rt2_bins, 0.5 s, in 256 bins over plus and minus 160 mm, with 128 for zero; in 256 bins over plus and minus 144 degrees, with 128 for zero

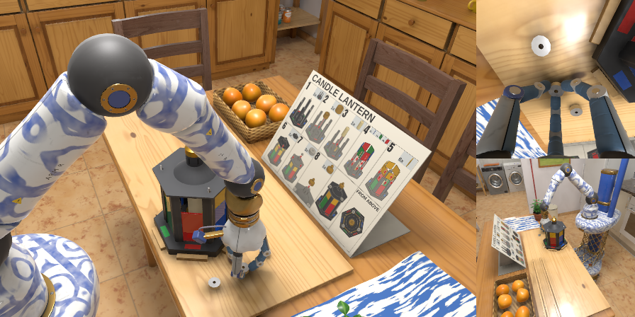R 444 -215 36, 0 -3 -100, 94 35 -1, 20, tips 0 -17 146, 16 9 145, -15 9 146. Base. Camera -13 -537 763, 63 48 -61, 62 -78 3

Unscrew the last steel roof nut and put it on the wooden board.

0 128 128 121 128 128 128 247 129 130 127 128 127 128 129 127 127 128 128 128
